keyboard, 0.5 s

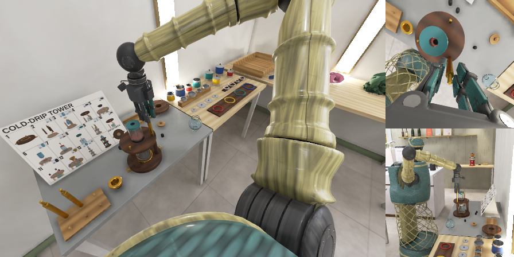R -193 389 496, 0 100 0, 47 0 88, 25. Camera 668, 0 68 73, 100 0 0

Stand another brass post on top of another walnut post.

> a8 r65 s7
